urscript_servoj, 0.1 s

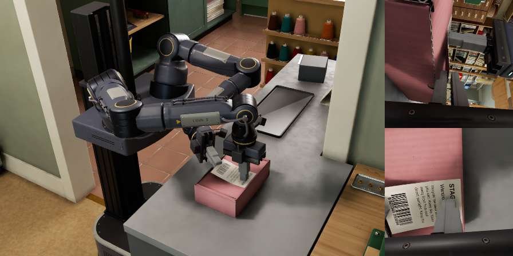R joints 31 67 73 65 -80 94 -60, 603 -253 78, 2 1 -100, 100 -1 2, 0. L joints 0 96 55 99 -10 -66 17, 508 -242 81, 80 -59 -8, 10 0 99, 6. Torso joints 517. Base. Camera 1030 -1142 888, -47 69 -55, 84 53 -4
servoj([0.5486, 1.1711, 1.2687, 1.1392, -1.3974, 1.6365, -1.0492]) # right
rq_move(255) # right
servoj([0.0068, 1.6813, 0.9606, 1.7332, -0.1712, -1.1510, 0.2900]) # left
rq_move(242) # left
set_torso([0.517])
set_base([0.000, 0.000, 0.0000])

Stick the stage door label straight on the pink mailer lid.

servoj([0.5510, 1.1779, 1.2660, 1.1385, -1.3975, 1.6321, -1.0507]) # right
rq_move(254) # right
servoj([0.0289, 1.6756, 0.9492, 1.8099, -0.1767, -1.2056, 0.2869]) # left
rq_move(236) # left
set_base([0.000, 0.000, 0.0001])
